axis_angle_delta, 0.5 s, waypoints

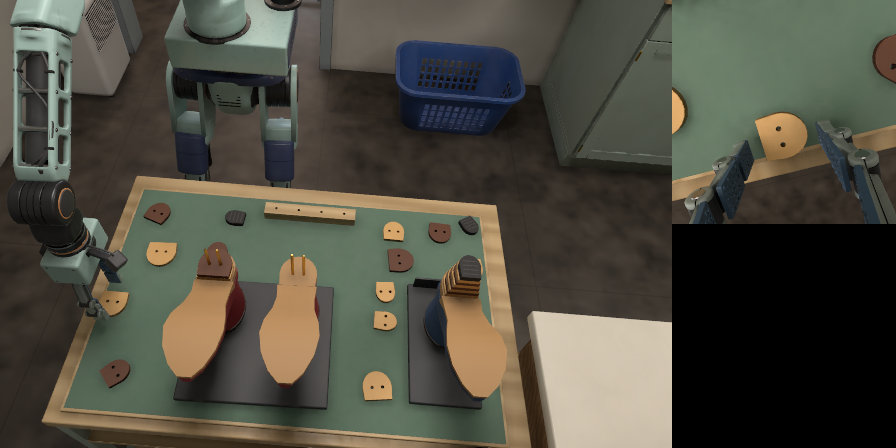R 632 -115 59, 0 0 -100, 100 0 0, 67. Base. Camera 1050 302 932, -58 0 -82, -6 100 5

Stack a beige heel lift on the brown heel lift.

position: -0.1 -0.1 -2.4; rotation: -0.18 -0.92 -0.34 0.1
base: 0.0 0.0 0.0
